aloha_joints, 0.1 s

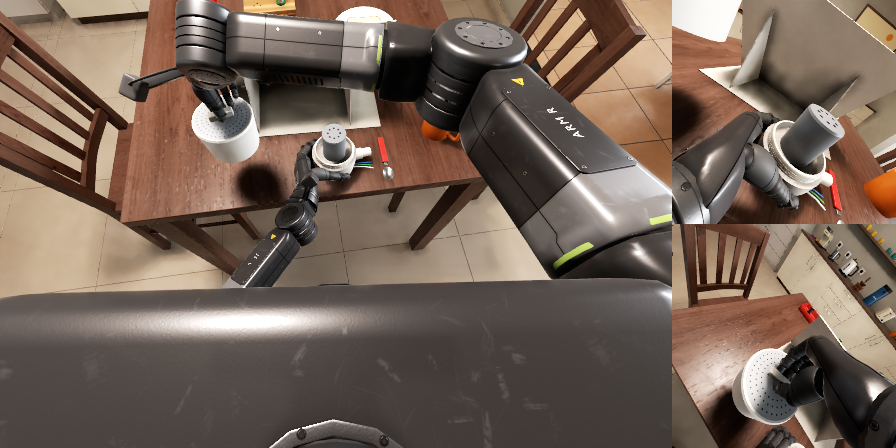R joints 79 -8 -87 76 47 -70 56, 460 212 218, 0 0 -100, 84 54 0, 8, tips 16 35 124, 21 60 126, 4 58 125, -12 55 122, -28 56 110. L joints 0 5 -35 89 -57 -26 143, 473 -2 41, 60 -72 -36, -76 -64 0, 96, tips 2 11 121, 22 -102 123, 4 -100 125, -13 -119 114, -28 -115 94. Torso joints 350. Base. Camera 52 0 656, 37 -1 -93, -3 -100 0
[-0.007, 0.090, -0.603, 1.549, -1.002, -0.450, 2.493, 1.00, 0.002, 0.011, 0.121, 0.022, -0.102, 0.123, 0.004, -0.100, 0.125, -0.013, -0.119, 0.114, -0.028, -0.115, 0.094, 1.374, -0.141, -1.510, 1.335, 0.824, -1.216, 0.983, 0.09, 0.016, 0.035, 0.124, 0.021, 0.060, 0.126, 0.004, 0.058, 0.125, -0.012, 0.055, 0.122, -0.028, 0.056, 0.110, 0.350, 0.000, 0.000, 0.000]

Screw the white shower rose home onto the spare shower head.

[-0.007, 0.090, -0.604, 1.550, -1.002, -0.451, 2.491, 0.86, 0.006, -0.028, 0.125, 0.021, -0.083, 0.125, 0.004, -0.079, 0.124, -0.013, -0.119, 0.114, -0.028, -0.115, 0.093, 1.434, -0.017, -1.501, 1.487, 0.873, -1.273, 1.038, 0.00, 0.017, 0.057, 0.115, 0.020, 0.047, 0.121, 0.004, 0.053, 0.123, -0.012, 0.051, 0.121, -0.027, 0.055, 0.110, 0.350, 0.000, 0.000, 0.000]
